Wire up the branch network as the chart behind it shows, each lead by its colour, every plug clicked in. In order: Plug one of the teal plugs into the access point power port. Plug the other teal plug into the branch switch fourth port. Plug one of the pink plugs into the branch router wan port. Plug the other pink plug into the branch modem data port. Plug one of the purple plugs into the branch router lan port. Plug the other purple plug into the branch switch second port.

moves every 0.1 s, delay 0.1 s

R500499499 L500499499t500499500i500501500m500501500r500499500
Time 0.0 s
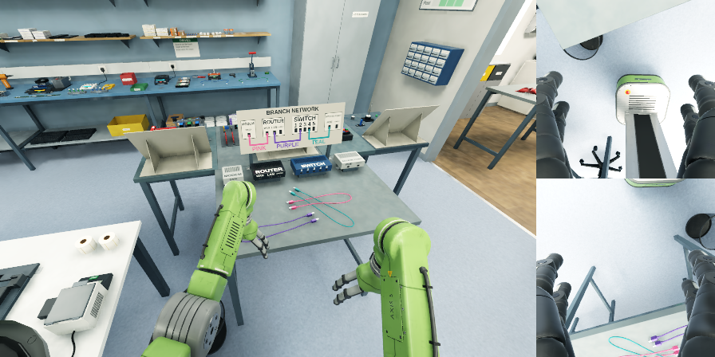C539 R563653313500600500401500514126t518426647i518574647m482574647r482426647e551618241 L478667359500600500599500486126t518574647i518426647m482426647r482574647e461619286 E508539

R500499500t500506500i500494500m500494500r500506500 L500499500t500494500i500506500m500506500r500494500
R500500502t500512500i500489500m500489500r500511500 L500499502t500488500i500512500m500512500r500488500
R500500502t500511500i500489500m500489500r500511500 L500500502t500489500i500512500m500512500r500488500
Rt500509499i500490499m500490499r500510499 Lt500491500i500511500m500511500r500489500
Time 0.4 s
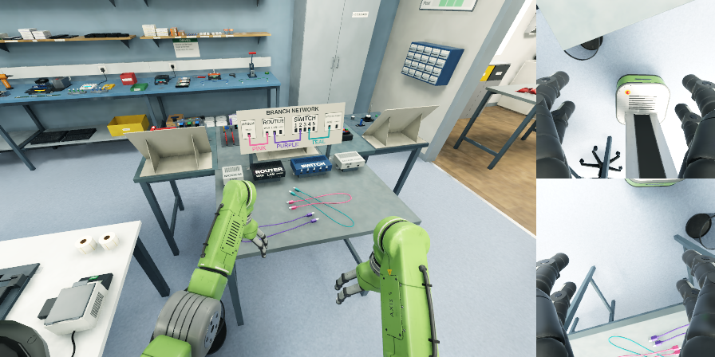C539 R563653313500600500401500514111t518437647i518563647m482563647r482437647e551618242 L479667360500600500599500486110t518563647i518437647m482437647r482563647e461619287 E508539

Rt500506500i500489500m500489500r500511500 Lt500494500i500511500m500511500r500489500
Rt500505500i500489500m500489500r500511500 Lt500495500i500511500m500511500r500489500
Rt500505500i500488500m500488500r500512500 Lt500495500i500511500m500511500r500489500
Rt500507500i500489500m500489500r500511500 Lt500493500i500511500m500511500r500489500
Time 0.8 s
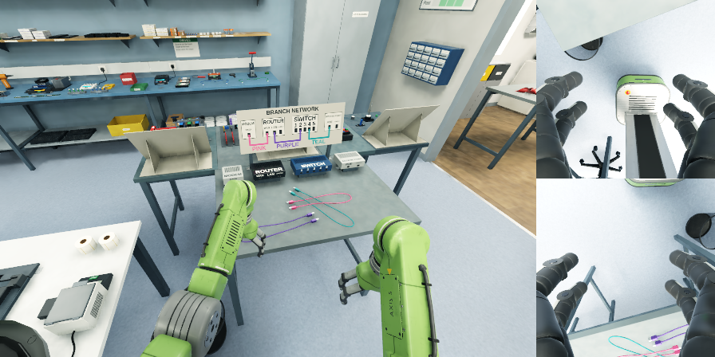C539 R563653313500600500401500514090t518444647i518550647m482550647r482450647e551618242 L479667360500600500599500486089t518556647i518450647m482450647r482550647e461619287 E508539

Rt500508500i500489500m500489500r500511500 Lt500492500i500511500m500511500r500489500
R500499498t500508500i500488500m500488500r500512500 L500499499t500491500i500512500m500512500r500488500
Rt500509500i500488500m500488500r500512500 Lt500491500i500512500m500512500r500488500
Rt500509500i500488500m500488500r500512500 L499499498t500491500i500512500m500512500r500488500
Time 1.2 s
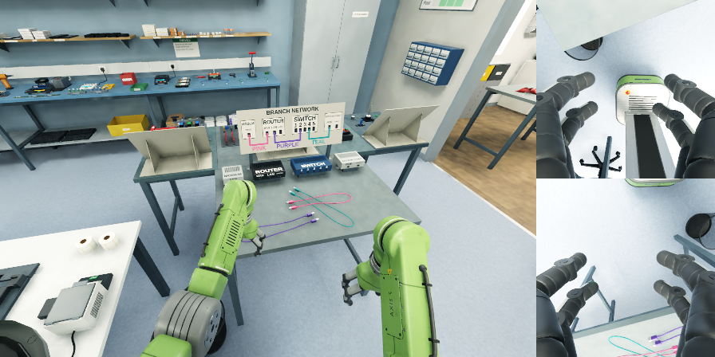C539 R563653313500600500401500514066t518454647i518537647m482537647r482463647e551618242 L479667360500600500599500486065t518545647i518464647m482464647r482536647e461619286 E508539

Rt500509500i500488500m500488500r500512500 Lt500492500i500512500m500512500r500488500
Rt500511500i500488500m500488500r500512500 Lt500489500i500512500m500512500r500488500
Rt500512500i500494500m500494500r500506500 L500499499t500488500i500506500m500506500r500494500
Rt500512500i500494500m500494500r500506500 Lt500488500i500505500m500505500r500495500 E498504
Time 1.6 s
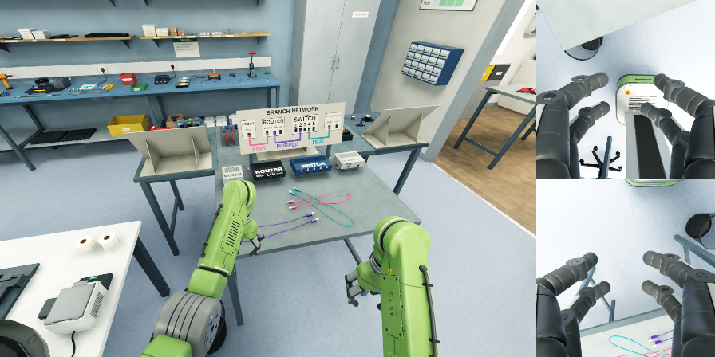C539 R563653313500600500401500514040t518468647i518524647m482524647r482476647e551618242 L478666360500600500599500486039t518532647i518477647m482477647r482523647e461619286 E508539

Rt500512500 Lt500494499i500502499m500502499r500498499 E489522
Rt500503499i500492498m500492498r500508498 Lt500497499i500508498m500508498r500492498 E476545
Rt500502499 Lt500498499 E468561
Rt500501499 E470555
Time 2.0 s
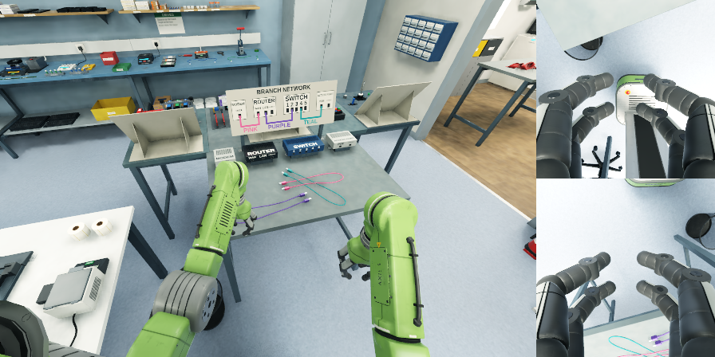C547 R556650320500600500400500506025t518476646i518517646m482517646r482483646e550615248 L468663360500600500600500494026t518525646i518483645m482483645r482517645e456616285 E504547

hold
Lt500499500
Lt500499500
hold
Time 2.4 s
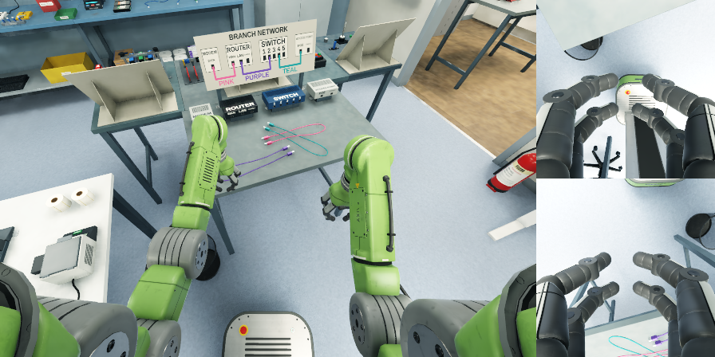C554 R550647325500600500400500500022t518478646i518515645m482515645r482485645e548612253 L459660359500600500600500500023t518524646i518485645m482485645r482515645e453613284 E500554

Lt500499500
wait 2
Rt500503499i500496499m500496499r500504499 Lt500497499i500504499m500504499r500496499 B501499500
Rt500500501i500505502m500505502r500495502 Lt500500501i500495502m500495502r500505502 B505496502
Rt500501501i500506502m500506502r500494502 Lt500498501i500494502m500494502r500506502 B511492505
B517487507
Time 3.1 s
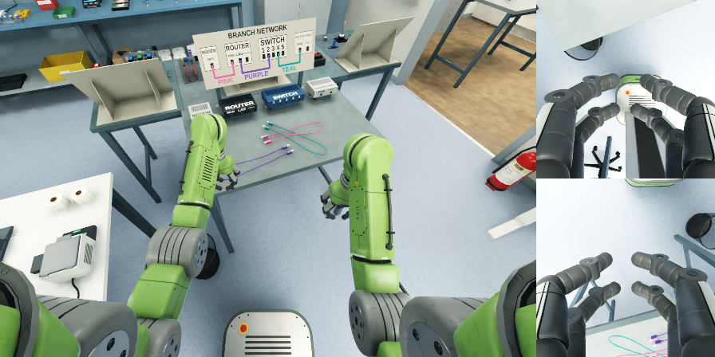C554 R550647326500600500400500500023t518479646i518518646m482518646r482482646e549612255 L460660360500600500600500500023t518522646i518482646m482482646r482518646e454613285 E500554

B523483509
B528479512
B533475514
B538471516
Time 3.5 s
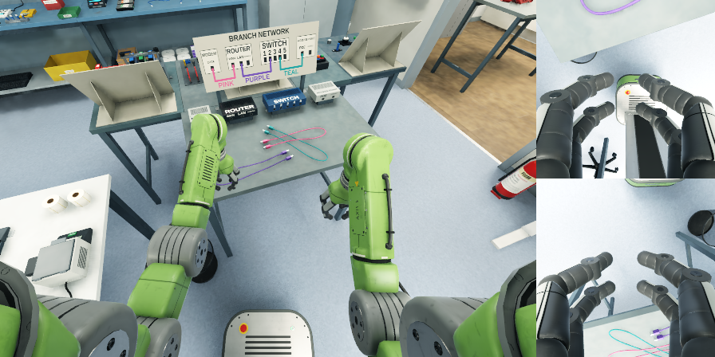C554 R550647325500600500400500500025t518479646i518520647m482520647r482480647e550612256 L459660360500600500600500500024t518520647i518480647m482480647r482520647e454613286 E500554

B543469518
B547466519
R500500500 B550463521
B552462522
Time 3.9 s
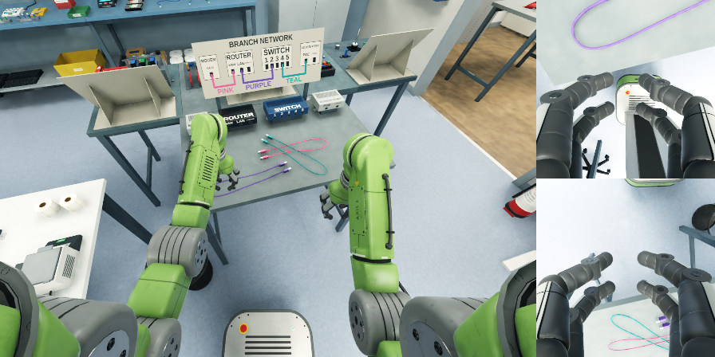C554 R550647326500600500400500500025t518479646i518520647m482520647r482480647e548612254 L459660360500600500600500500024t518520647i518480647m482480647r482520647e453613285 E500554

B554460523
B556459523
B557458523
B557458523
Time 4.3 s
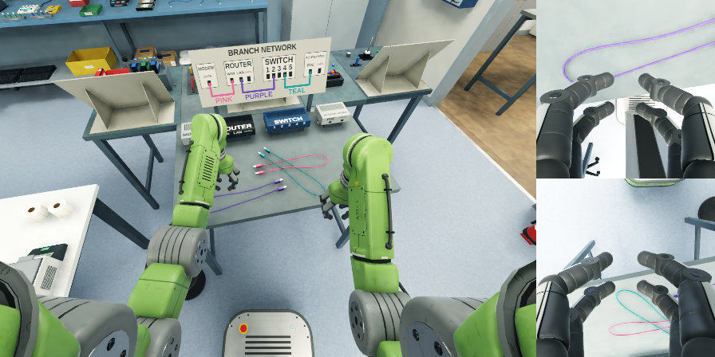C554 R550647325500600500400500500025t518479646i518520647m482520647r482480647e550612257 L459660359500600500600500501024t518520647i518480647m482480647r482520647e454613287 E500554

B556458524
B555460523
B554461522
B552462521
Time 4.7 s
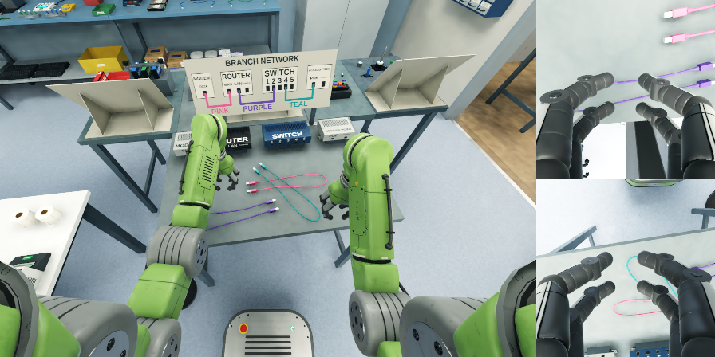C554 R549647325500600500400500500025t518479646i518520647m482520647r482480647e549612256 L459660359500600500600500501024t518520647i518480647m482480647r482520647e454613286 E500554

B548464520
B544467519
B540470517
B536474515
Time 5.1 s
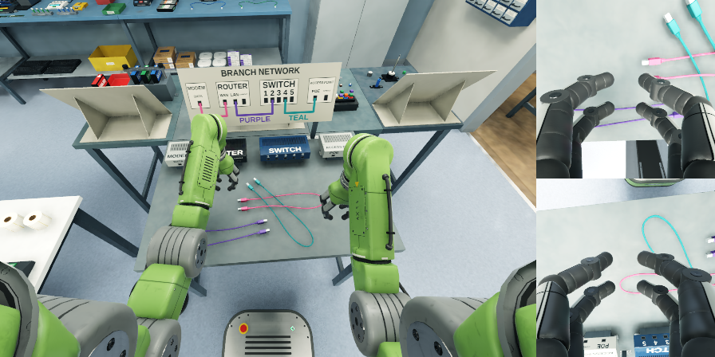C554 R549647325500600500400500500025t518479646i518520647m482520647r482480647e549612254 L459660359500600500600500501024t518520647i518480647m482480647r482520647e453613284 E500554

B531478513
B525481511
B520485508
B514489506
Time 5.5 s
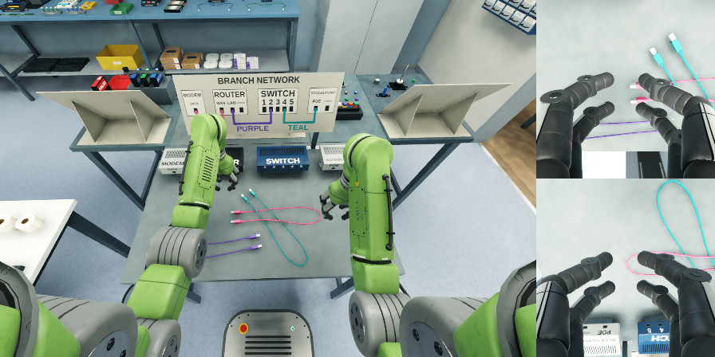C554 R549647324500600500400500500025t518479646i518520647m482520647r482480647e548612253 L459661358500600500600500501024t518520647i518480647m482480647r482520647e453613283 E500554

B508494503
hold
hold
hold
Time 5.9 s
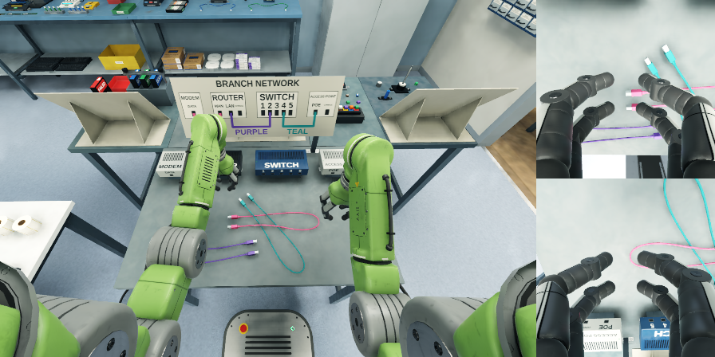C554 R549647325500600500400500500025t518479646i518520647m482520647r482480647e548612252 L459660359500600500600500501024t518520647i518480647m482480647r482520647e452613283 E500554

hold
hold
hold
hold
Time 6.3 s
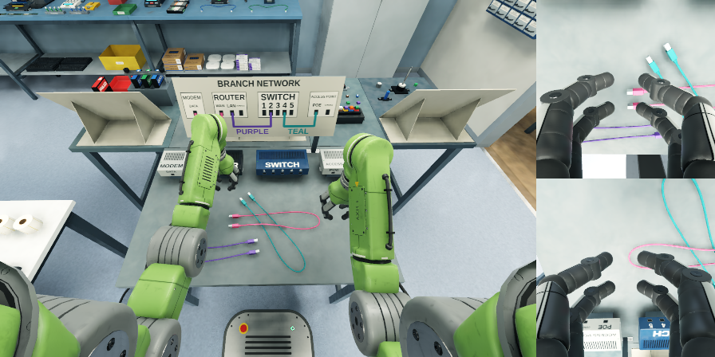C554 R550647325500600500400500500025t518479646i518520647m482520647r482480647e548612253 L459661359500600500600500500024t518520647i518480647m482480647r482520647e453613284 E500554

hold
hold
hold
R494505508500491502500 L508509503503491501500t500499500i500501500m500501500r500499500
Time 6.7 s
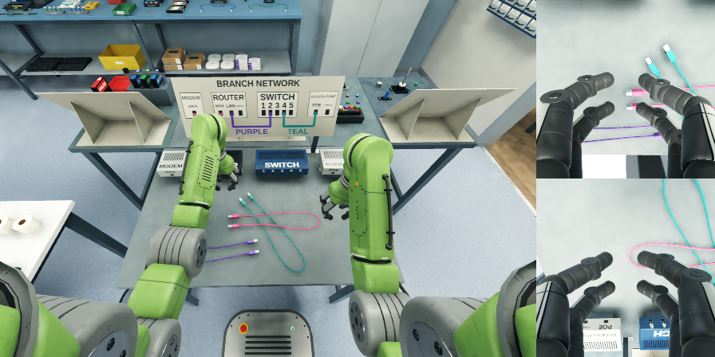C554 R550647325500600500400500500025t518479646i518520647m482520647r482480647e548612253 L459660359500600500600500501024t518520647i518480647m482480647r482520647e453613284 E500554

R488511519499480504500 L518520509506480503500
R481517531499469507500 L529532515509468504500t500499500
R476523541500460510500e499502541 L536540518512460504500e510516500
R471527548501452513500 L532535515512466503500
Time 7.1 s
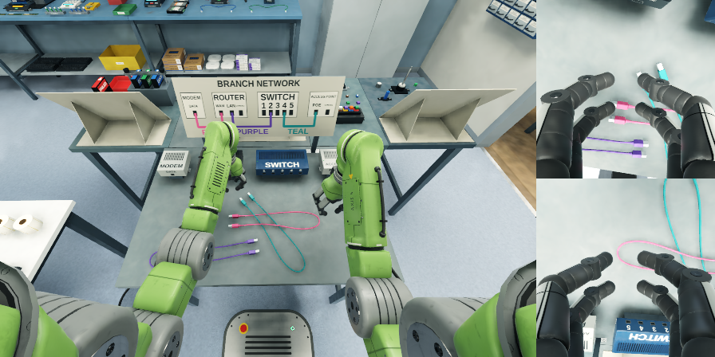C554 R543653335493600496407492465025t518480646i518520647m482520647r482480647e548614267 L468671365494599508593503536023t518519647i518481647m482481647r482519647e459620285 E500554

R468528551504448515500 L522523509509477502500
R468527549507451515500 L511511504506488501500
R470524544508456514500 L503503500503496500500
R477517533508466512500
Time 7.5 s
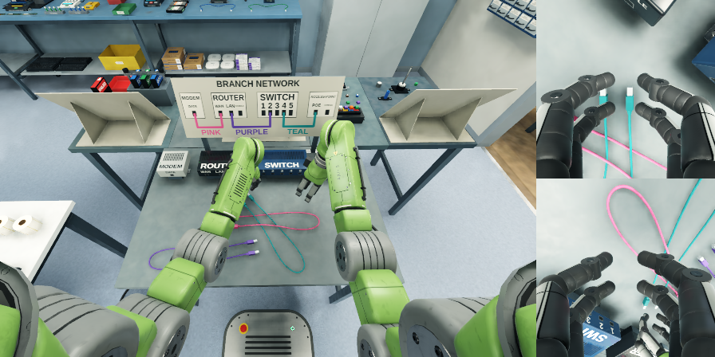C554 R529666356477597488458479412025t518480646i518520647m482520647r482480647e546612289 L476680368487598516578500562022t518519647i518481647m482481647r482519647e462623283 E500554

R485511521507477509500
R493506510505489505500
Re500500502 Le500506503
R500499499502500500500
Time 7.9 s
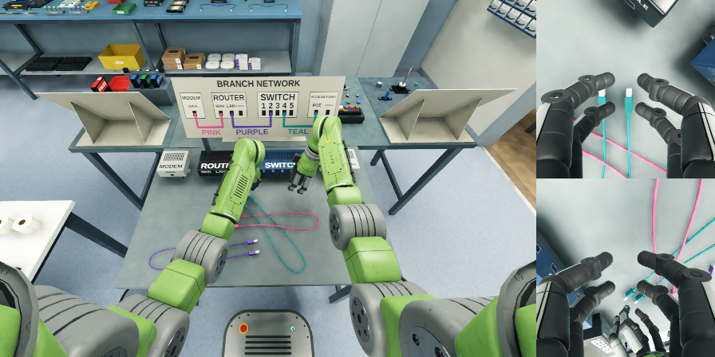C554 R524670365470595486488482402025t518480646i518520647m482520647r482480647e546610296 L476680368487598516578500562022t518519647i518481647m482481647r482519647e462623283 E500554

hold
hold
hold
hold
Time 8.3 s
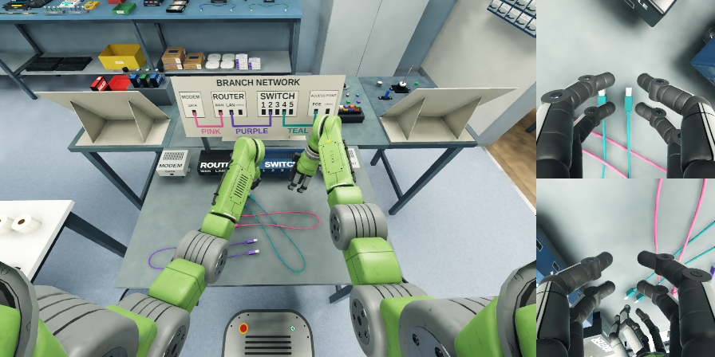C554 R524670365471595487488483402025t518480646i518520647m482520647r482480647e545610295 L476679368487598517578500562022t518519647i518481647m482481647r482519647e462623284 E500554

L499500499
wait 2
L500507502500499500500
L499516505
L499520505500499500500
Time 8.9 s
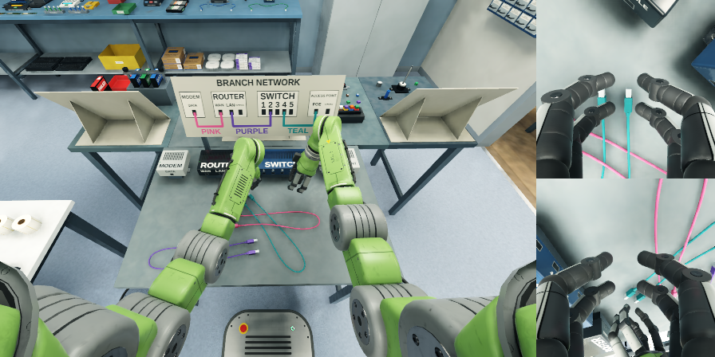C554 R524670365471595487488483402025t518480646i518520647m482520647r482480647e545610295 L476682369487598516578500563022t518519647i518481647m482481647r482519647e462624285 E500554

L499520503t500497500i500503500m500503500r500497500
L499516501t500495500i500505500m500505500r500495500
L500511499t500495500i500505500m500505500r500495500
Lt500495500i500506500m500505500r500495500
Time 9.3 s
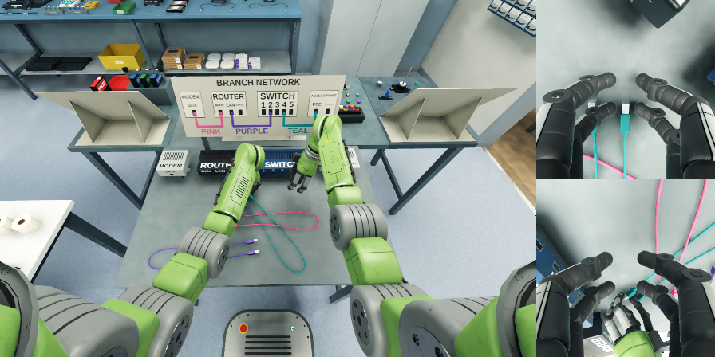C554 R524670365471595487488483402025t518480646i518520647m482520647r482480647e545610295 L476689371487598516577500563016t518516647i518484647m482484647r482516646e462624286 E500554

L499505497t500495500i500506500m500505500r500495500
Lt500495500i500506500m500505500r500495500
Lt500495500i500506500m500505500r500495500
L499505498t500495500i500506500
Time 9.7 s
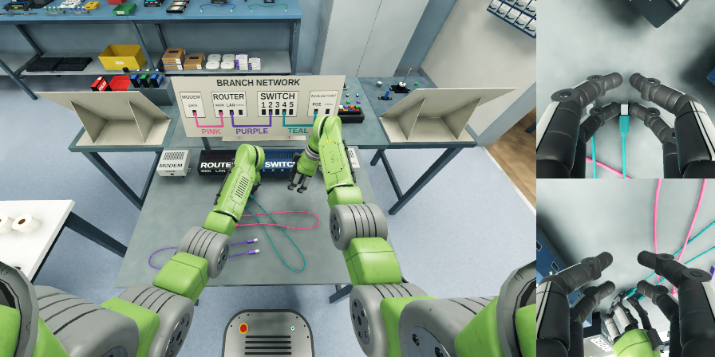C554 R524670365471595487488483402025t518480646i518520647m482520647r482480647e545610296 L476689371487598516577500563003t518510647i518490647m482488646r482511646e462625287 E500554

Lt500499500i500502499m500501500r500499500
Lt500494497i500510495m500510496r500490496
Lt500485491i500523486m500524488r500477488
Lt500482490i500526484m500527485r500473485
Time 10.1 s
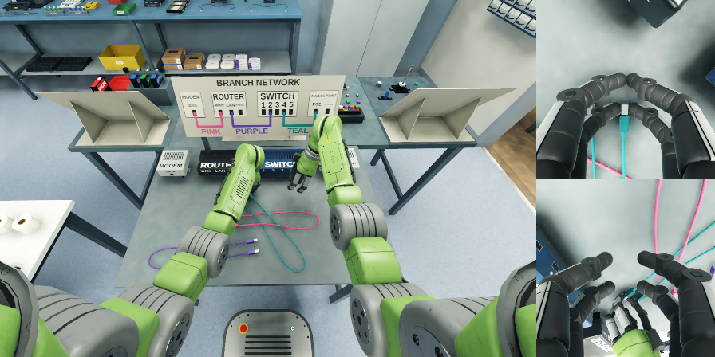C554 R524670365471595487488483402025t518480646i518520647m482520647r482480647e545610296 L476690371487598516577500563000t518506646i518495646m482490645r482509645e462625287 E500554

Lt500489494i500516491m500517492r500483492
Lt500498498i500506497m500507497r500493497
R500498497 Lt500501500i500501500m500503500r500497500
R499494487499499500500 L499502497t500501499i500500499
